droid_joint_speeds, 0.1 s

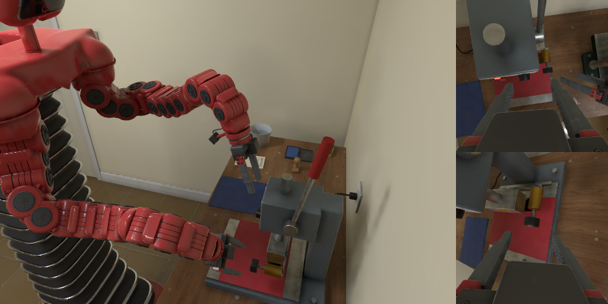R joints 55 14 -36 15 -14 -35 -6, 706 -118 233, 36 50 -79, 7 -85 -51, 65. L joints 33 34 -31 8 6 -37 30, 713 17 412, 33 -7 -94, -6 -100 5, 60. Torso joints 767. Camera 849 -689 1008, -24 79 -57, 96 29 0

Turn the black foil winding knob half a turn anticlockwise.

[-1.34, -0.17, 0.29, 0.37, -0.67, 0.08, -0.54, 0.19, -0.08, 0.00, 0.03, 0.02, -0.14, 0.05, -0.05, 0.25, 0.004]
